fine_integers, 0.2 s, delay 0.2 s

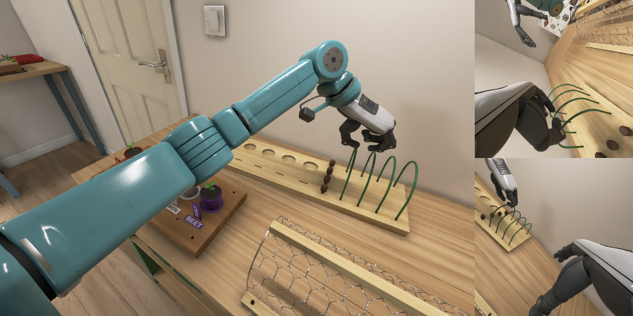R 502 -308 239, 0 0 -100, 100 0 0, 96, tips 15 -12 123, 21 106 124, 4 106 125. L 678 -41 153, 33 -13 -94, 9 99 -11, 6, tips 17 -32 106, 18 -62 108, 6 -43 74. Base. Head 27 37. Camera 206 40 418, 70 37 -61, 46 -89 0
50220,-30840,23893,22188,22212,-23,9600,1502,-1203,12307,2121,10564,12425,405,10633,12533,67804,-4081,15256,937,27970,-1768,605,1728,-3169,10625,1804,-6206,10773,617,-4342,7440,0,0,0,4789,6529

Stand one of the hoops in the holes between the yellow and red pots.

50224,-30837,23882,22191,22219,-18,9600,1500,-1198,12308,2123,10560,12426,403,10630,12534,67850,-3982,14942,905,27944,-1782,673,1732,-3158,10626,1796,-6224,10781,608,-4327,7377,1,0,0,4770,6546
